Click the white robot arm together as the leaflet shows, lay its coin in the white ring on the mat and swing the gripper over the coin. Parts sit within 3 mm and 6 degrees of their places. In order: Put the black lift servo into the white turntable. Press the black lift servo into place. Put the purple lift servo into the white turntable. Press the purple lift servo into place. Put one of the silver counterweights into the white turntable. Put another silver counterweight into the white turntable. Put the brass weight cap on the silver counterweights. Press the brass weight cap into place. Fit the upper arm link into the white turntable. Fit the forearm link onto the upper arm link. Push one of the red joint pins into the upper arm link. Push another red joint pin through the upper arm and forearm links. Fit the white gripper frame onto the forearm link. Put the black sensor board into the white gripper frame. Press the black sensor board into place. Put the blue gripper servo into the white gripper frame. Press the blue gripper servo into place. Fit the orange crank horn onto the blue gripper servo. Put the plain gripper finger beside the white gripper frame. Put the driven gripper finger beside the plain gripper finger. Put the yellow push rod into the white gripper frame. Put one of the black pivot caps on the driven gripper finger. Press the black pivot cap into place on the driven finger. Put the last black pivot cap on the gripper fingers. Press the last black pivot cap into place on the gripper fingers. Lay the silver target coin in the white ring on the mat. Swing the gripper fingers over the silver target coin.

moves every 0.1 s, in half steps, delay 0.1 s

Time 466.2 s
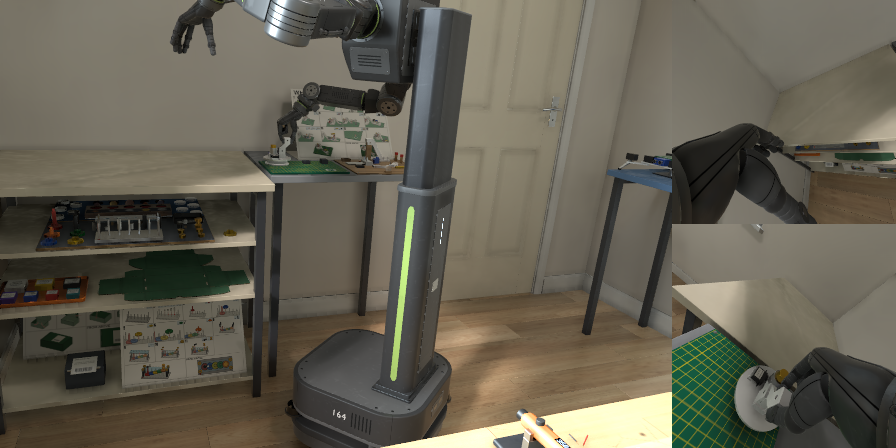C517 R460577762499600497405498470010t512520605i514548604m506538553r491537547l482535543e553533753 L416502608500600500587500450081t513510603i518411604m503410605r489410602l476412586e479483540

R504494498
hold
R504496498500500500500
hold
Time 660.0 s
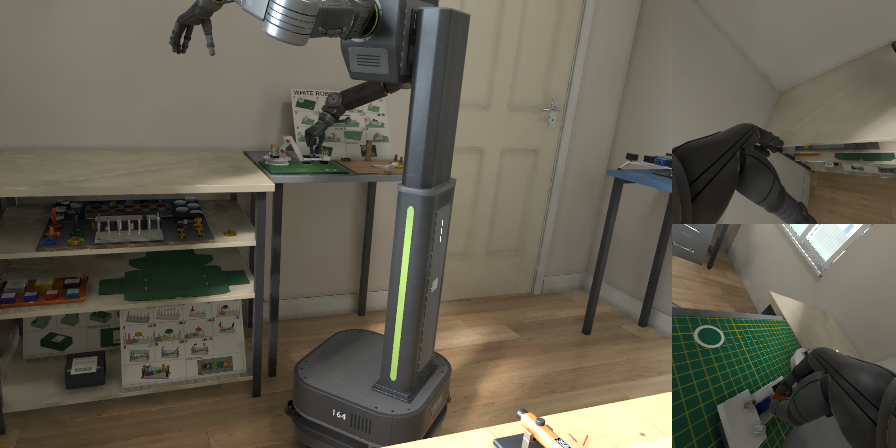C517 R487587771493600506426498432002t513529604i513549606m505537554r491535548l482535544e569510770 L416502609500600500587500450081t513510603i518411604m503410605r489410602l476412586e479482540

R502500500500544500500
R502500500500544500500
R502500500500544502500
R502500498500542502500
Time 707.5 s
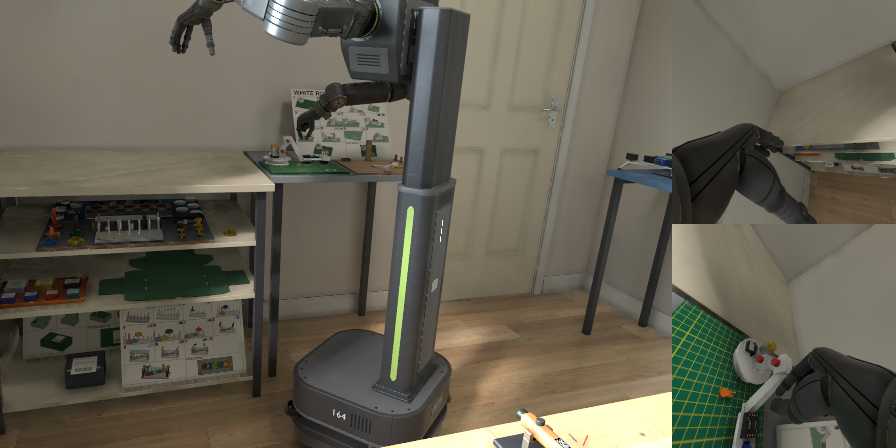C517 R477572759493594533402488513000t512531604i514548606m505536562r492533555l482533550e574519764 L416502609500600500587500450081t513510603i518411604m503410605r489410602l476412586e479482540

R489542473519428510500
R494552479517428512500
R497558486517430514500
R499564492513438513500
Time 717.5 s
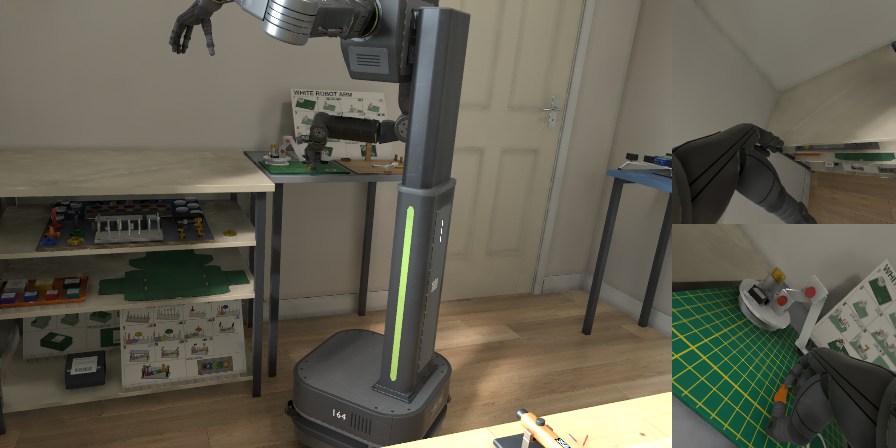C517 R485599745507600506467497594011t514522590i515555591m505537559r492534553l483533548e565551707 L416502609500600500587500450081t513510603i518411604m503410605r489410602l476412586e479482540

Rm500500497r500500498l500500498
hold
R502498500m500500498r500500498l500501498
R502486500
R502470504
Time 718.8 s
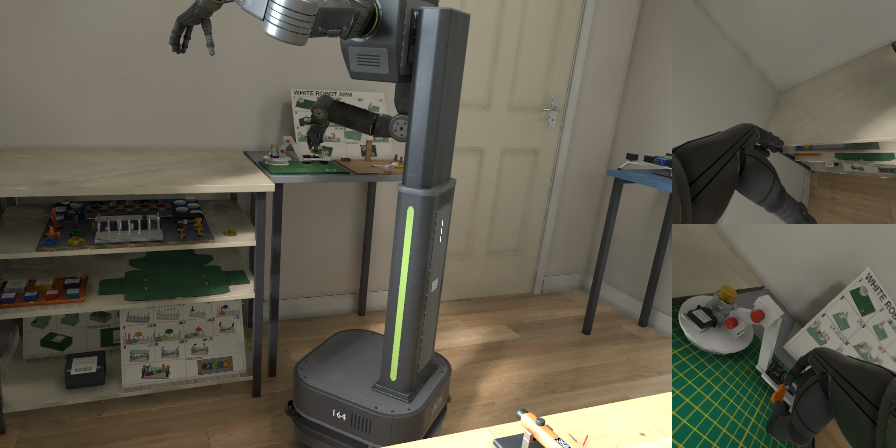C517 R486586762507600506467497594011t514523590i515555592m505538554r491535549l482535544e562551711 L416502609500600500587500450081t513510603i518411604m503410605r489410602l476412586e479482540

R507514557
R505518533
R503516514
hold
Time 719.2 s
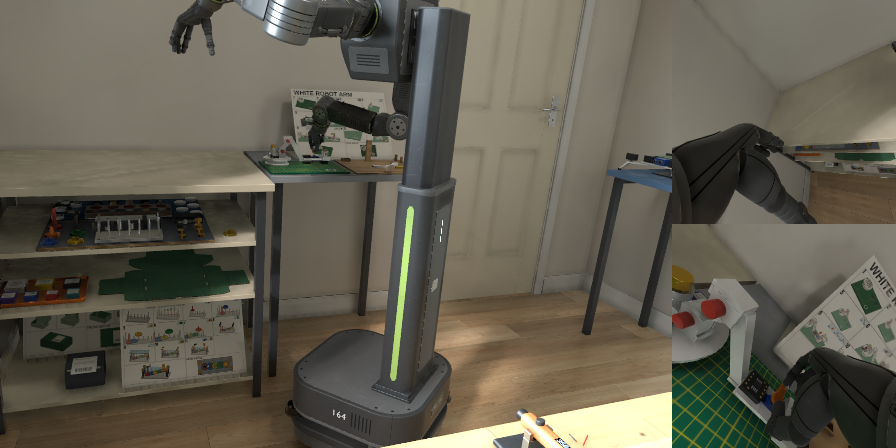C517 R487587772507600506467497594011t514523590i515555592m505538554r491535549l482535544e561550717 L416502609500600500587500450081t513510603i518411604m503410605r489410602l476412586e479482540

hold
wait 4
R504498502
R504496502
R504496502494496495500
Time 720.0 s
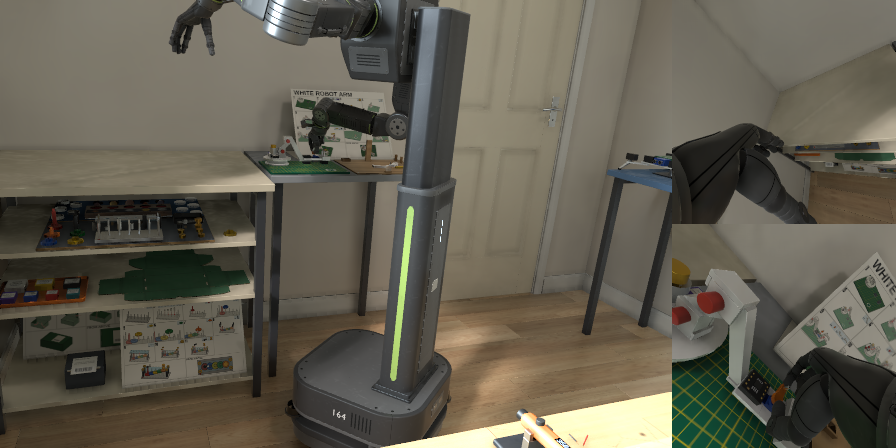C517 R487589773507600506467496594011t514523590i515555592m505538554r491535549l482535544e561550717 L416502609500600500587500450081t513510603i518411604m503410605r489410602l476412586e479482540

R502496502491492491500
R502498502487488489500
R502500502485486487500
hold
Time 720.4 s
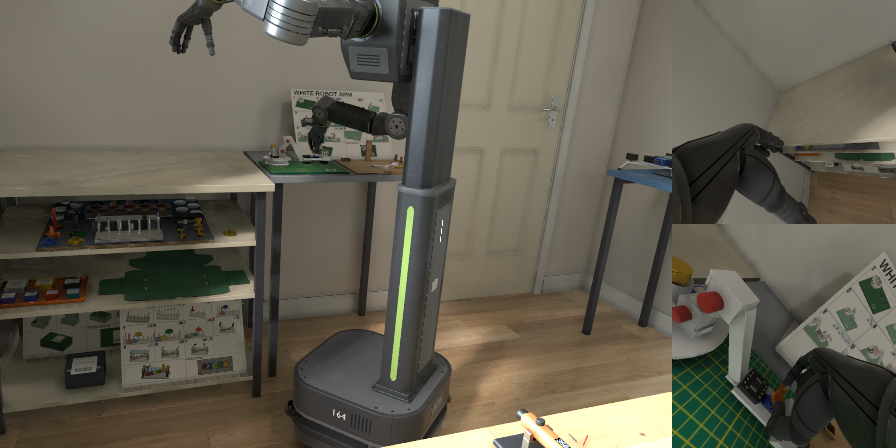C517 R487588773510599503464501593011t514523590i515555592m505538554r491535549l482535544e560549719 L416502609500600500587500450081t513510603i518411604m503410605r489410602l476412586e479482540

hold
hold
hold
hold
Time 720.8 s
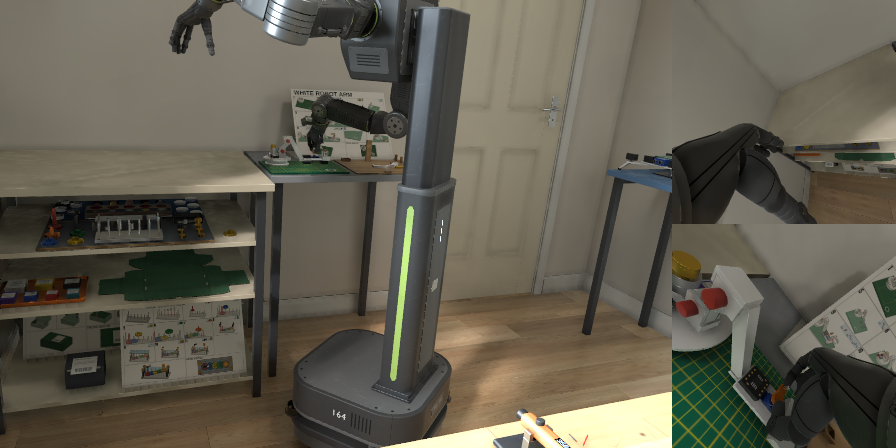C517 R487588773515599499460507592011t514523590i515555592m505538554r491535549l482535544e559549721 L416502609500600500587500450081t513510603i518411604m503410605r489410602l476412586e479482540

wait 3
R502500500498498498500
R502500498
hold
hold
R502502500
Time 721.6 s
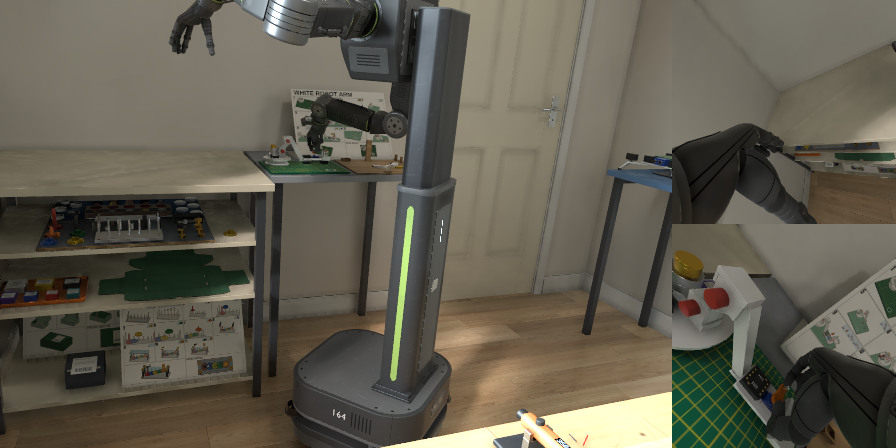C517 R487589773516599498460508591011t514523590i515555592m505538554r491535549l482535544e559549721 L416502609500600500587500450081t513510603i518411604m503410605r489410602l476412586e479482540

R502504500
hold
R502504500
hold
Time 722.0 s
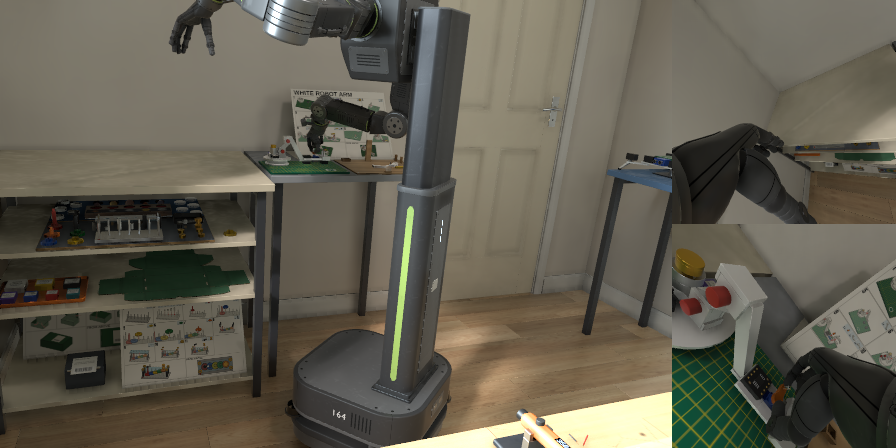C517 R487589773516599498460508591011t514523590i515555592m505538554r491535549l482535544e559549721 L416502609500600500587500450081t513510603i518411604m503410605r489410602l476412586e479482540

hold
hold
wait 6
R502502502
hold
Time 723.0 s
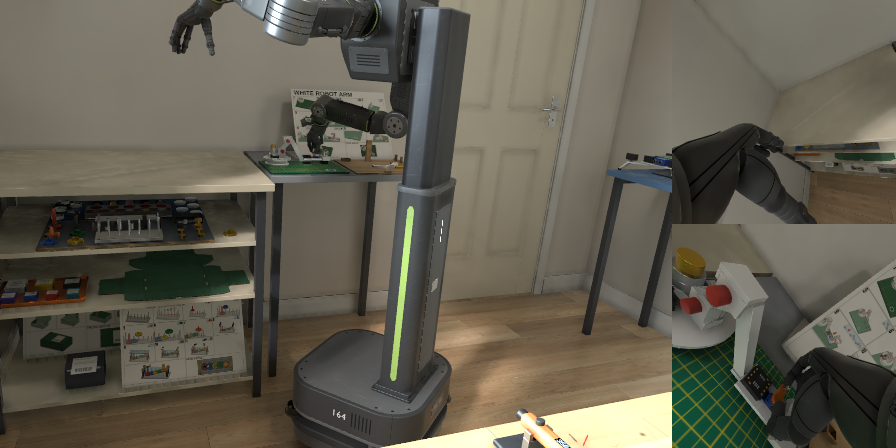C517 R487589773516599498460508591011t514523590i515555592m505538554r491535549l482535544e559549721 L416502609500600500587500450081t513510603i518411604m503410605r489410602l476412586e479482540

hold
hold
R504502502500502500500
R506502501500504502500
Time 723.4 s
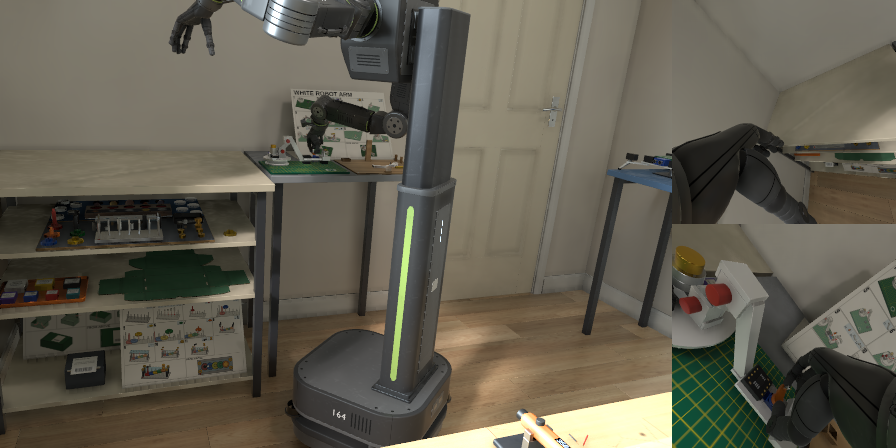C517 R487590773516599498460508591011t514523590i515555592m505538554r491535549l482535544e559549721 L416502609500600500587500450081t513510603i518411604m503410605r489410602l476412586e479482540

hold
R504502500
R502502500
hold
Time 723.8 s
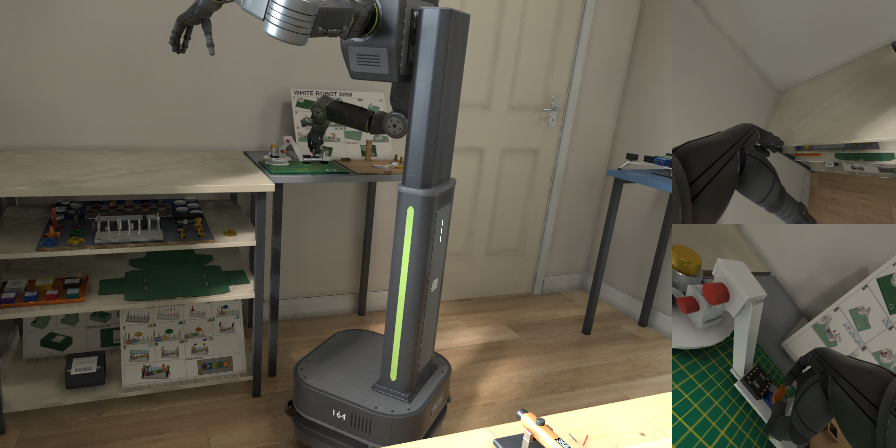C517 R487590773515599498461508592011t514523590i515555592m505538554r491535549l482535544e559549721 L416502608500600500587500450081t513510603i518411604m503410605r489410602l476412586e479482540

hold
R502502500
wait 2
R504504500
hold
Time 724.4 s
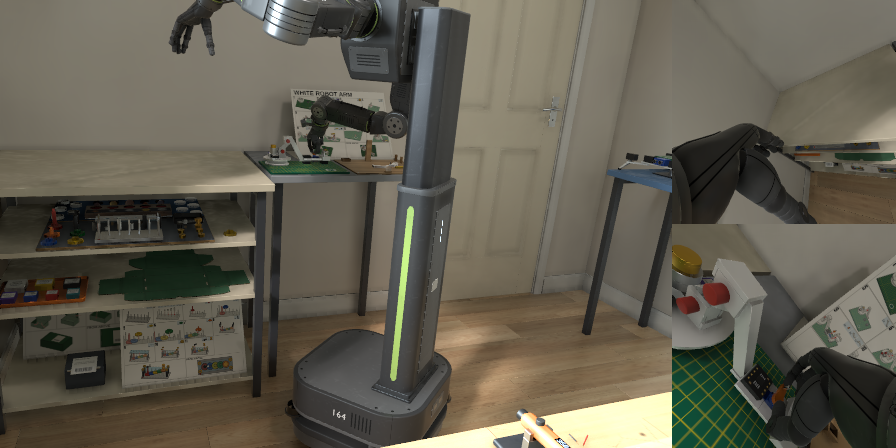C517 R487590773515599498461508592011t514523590i515555592m505538554r491535549l482535544e559549721 L416502609500600500587500450081t513510603i518411604m503410605r489410602l476412586e479482540

R502504500
hold
hold
hold
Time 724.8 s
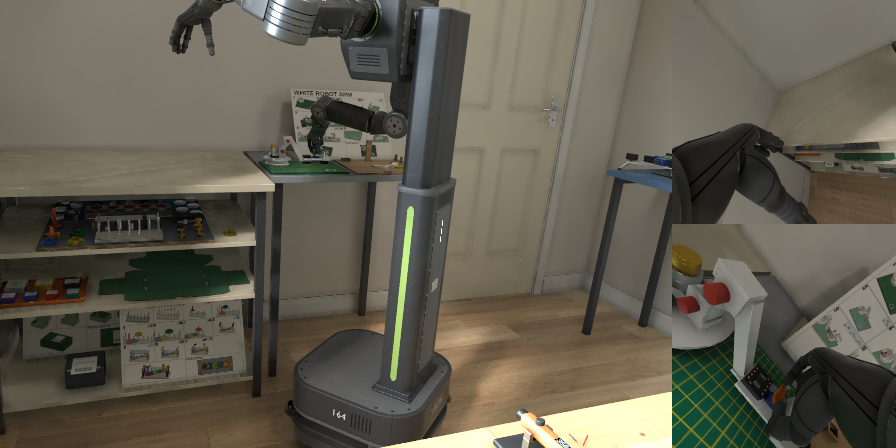C517 R487590773515599498461508592011t514523590i515555592m505538554r491535549l482535544e559549721 L416502608500600500587500450081t513510603i518411604m503410605r489410602l476412586e479482540

hold
hold
hold
R504506500
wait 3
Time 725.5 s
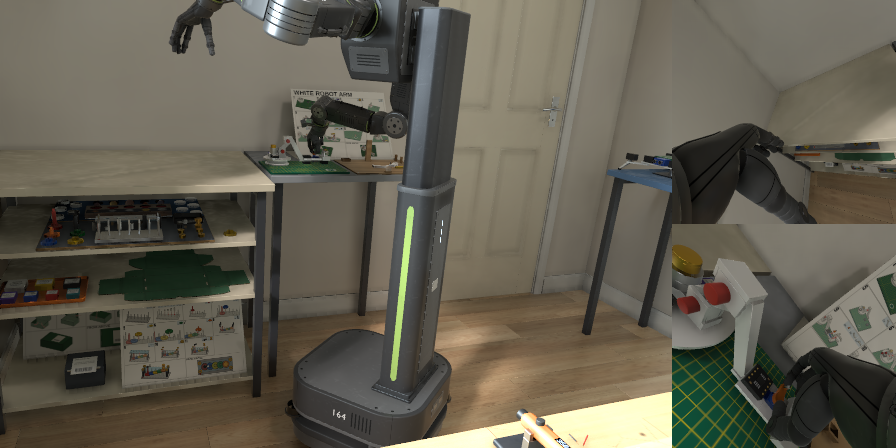C517 R487590773515599498461508592011t514523590i515555592m505538554r491535549l482535544e559549721 L416502608500600500587500450081t513510603i518411604m503410605r489410602l476412586e479482540

R502506502
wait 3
R504508500
R504510500
hold
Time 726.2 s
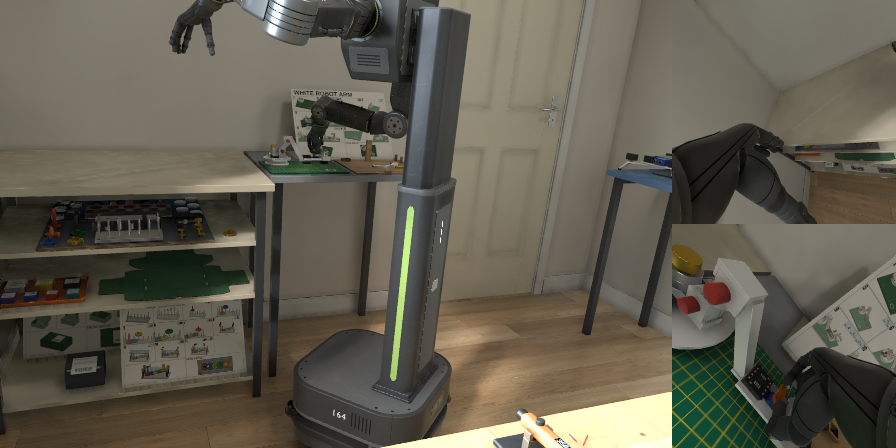C517 R487590773515599498461508592011t514523590i515555592m505538554r491535549l482535544e559549721 L416502608500600500587500450081t513510603i518411604m503410605r489410602l476412586e479482540

hold
Rt501501501i501494498r500501499
hold
hold
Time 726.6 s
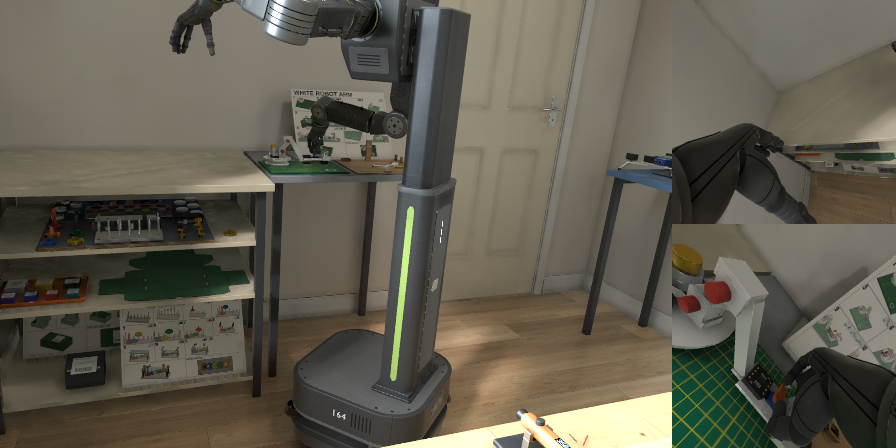C517 R487590773515599498461508592011t514523589i515556592m505538554r491535549l482535544e559549720 L416502608500600500587500450081t513510603i518411604m503410605r489410602l476412586e479482540

R502510500504500500500
R502512500508500503500
R502512500508500503500
hold
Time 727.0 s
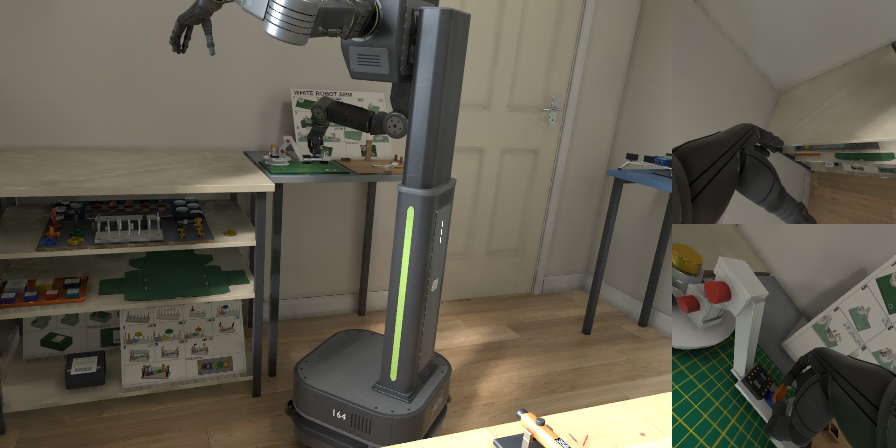C517 R487590773514599499461506592011t514523590i515555591m505538554r491535548l482535544e559549720 L416502608500600500587500450081t513510603i518411604m503410605r489410602l476412586e479482540

hold
hold
hold
R502508502498500498500
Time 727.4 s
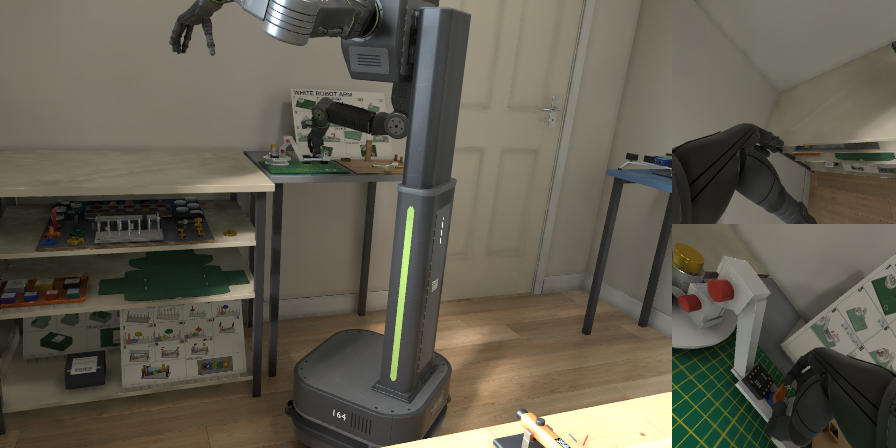C517 R487590773513599502461504592011t514523589i515555592m505538554r491535548l482535544e560549720 L416502608500600500587500450081t513510603i518411604m503410605r489410602l476412586e479482540

R502504502496500498500
R502502502494500497500
R502500502494500497500
R502498502
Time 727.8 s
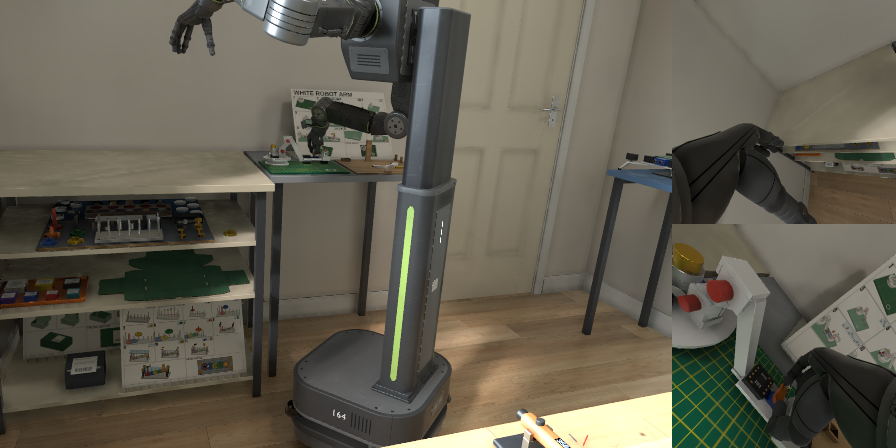C517 R487590773514599500461506592011t514523589i515555592m505538554r491535548l482535544e559549720 L416502608500600500587500450081t513510603i518411604m503410605r489410602l476412586e479482540

hold
hold
hold
Ri500496498
Rt500501500i500499500
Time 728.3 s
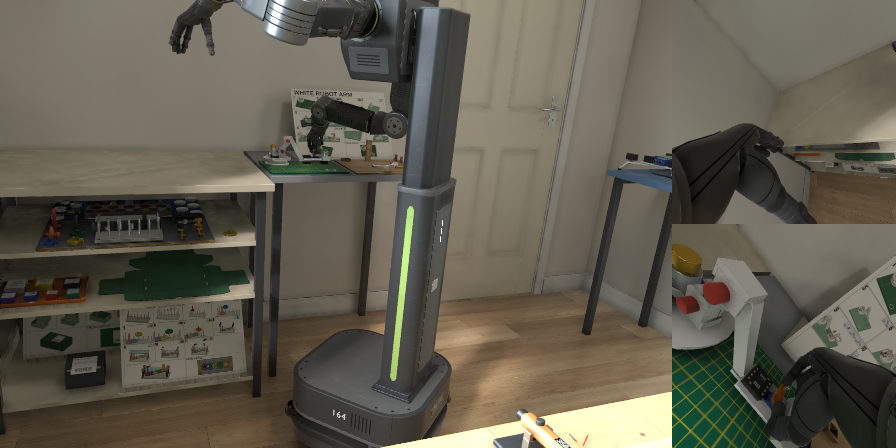C517 R487590773515599498461508592011t514522591i515554592m505538554r491535548l482535544e559549720 L416502609500600500587500450081t513510603i518411604m503410605r489410602l476412586e479482540

Rt500499500i500501500
Rt500498500i500502500
Rt500497500i500502500
Rt500497500i500503500
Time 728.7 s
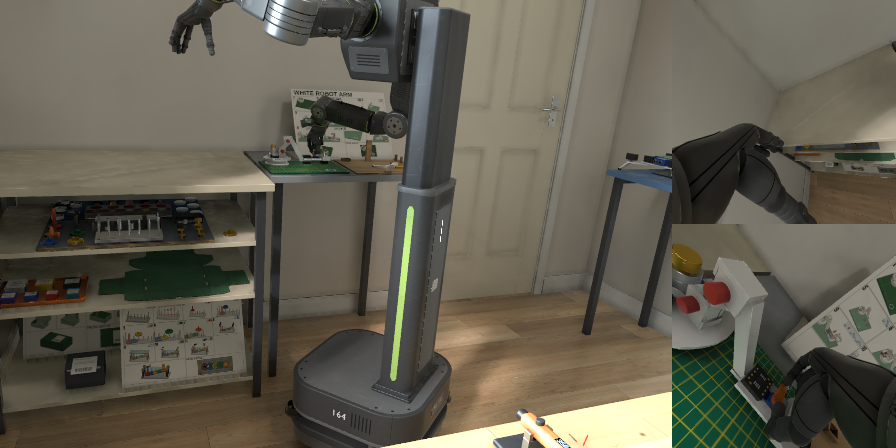C517 R487590773515599498461507592013t514521591i515556592m505538554r491535548l482535544e559549720 L416502609500600500587500450081t513510603i518411604m503410605r489410602l476412586e479482540

R502500500498500500500t499495500i499505500m500500501r500500501l500500501
Rt499497500m500499504l500500502
Rm500499506r500499505l500500503
Rm500499506
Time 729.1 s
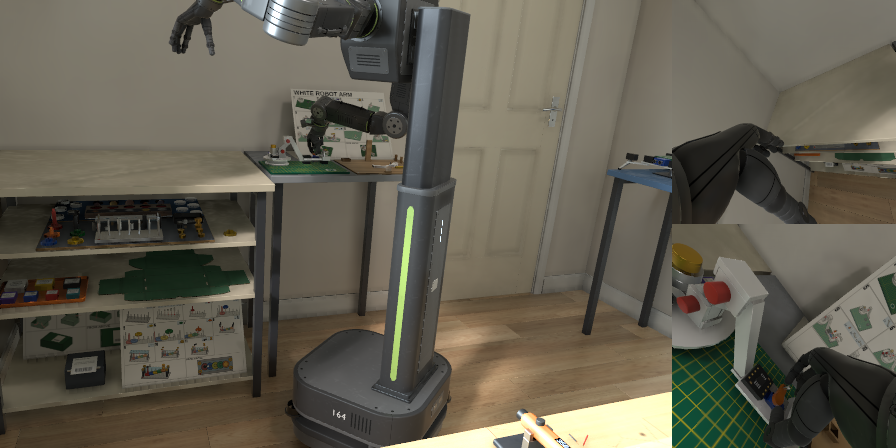C517 R487590773515599498461508592019t514517591i514561592m505537556r491535549l482535545e559549720 L416502609500600500587500450081t513510603i518411604m503410605r489410602l476412586e479482540

Rm500500504r500500503l501498503
Rr500500502l501498503
R504498500m500500501r500500502
R504494500m500500501
R504490500l500500501
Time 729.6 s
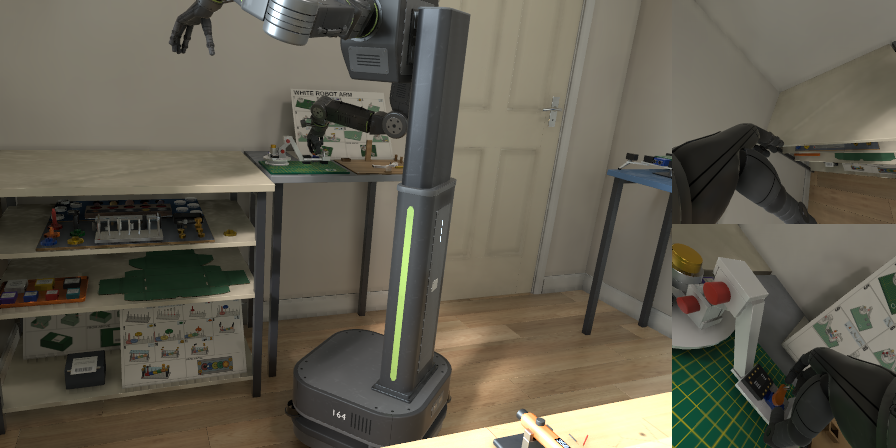C517 R487590773515599497461508592020t513517591i514561592m505537561r492534554l482533549e558549720 L416502609500600500587500450081t513510603i518411604m503410605r489410602l476412586e479482540

R502486500r500499501
R502482502e489502487
R500478502e480506474
R502480500e475506463
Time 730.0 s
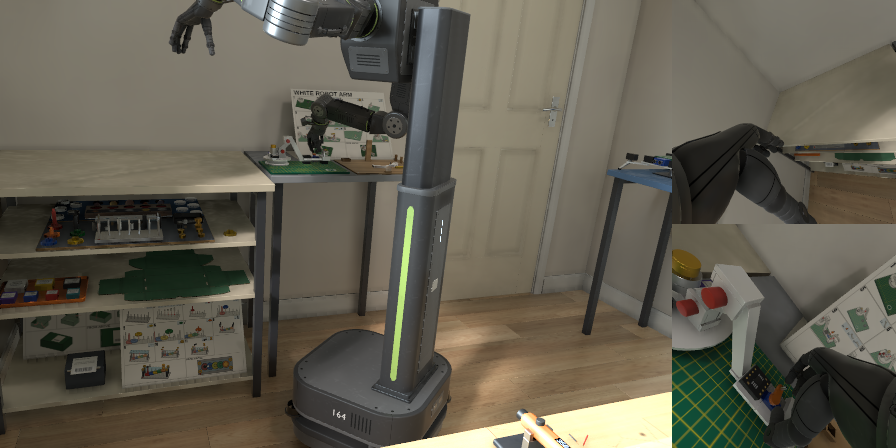C517 R487588773515599498461508592020t513517591i514561592m505537562r492534555l482532550e558549720 L416502609500600500587500450081t513510603i518411604m503410605r489410602l476412586e479482540

Re479506470
hold
hold
hold
